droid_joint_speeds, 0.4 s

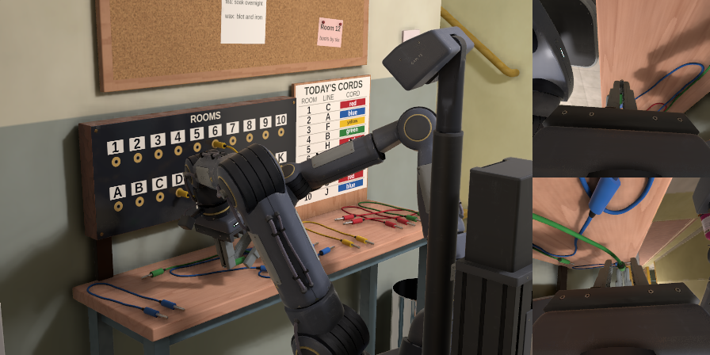R joints -32 26 -8 99 40 51 -91, 419 92 58, -3 76 -65, -100 -4 0, 33. L joints 6 13 26 96 -11 74 -65, 417 135 64, 1 -26 -97, 100 4 0, 5. Torso joints 254. Base. Camera -757 1141 630, 70 -67 -24, -69 -72 0

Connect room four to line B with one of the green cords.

[0.00, 0.00, 0.00, 0.00, 0.00, 0.00, 0.00, 1.00, 0.00, 0.00, 0.00, 0.00, 0.00, 0.00, 0.00, 1.00, 0.000, 0.000, 0.000, 0.000]
